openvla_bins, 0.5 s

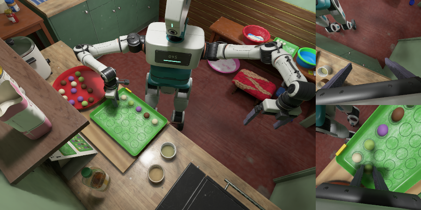R -257 -16 1095, -4 53 85, -8 84 -53, 33. L 478 88 815, -4 53 85, 99 12 -4, 128. Base. Camera 989, 4 -53 -85

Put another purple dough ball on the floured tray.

128 132 134 129 129 128 86 128 128 128 128 128 128 255 128 128 128
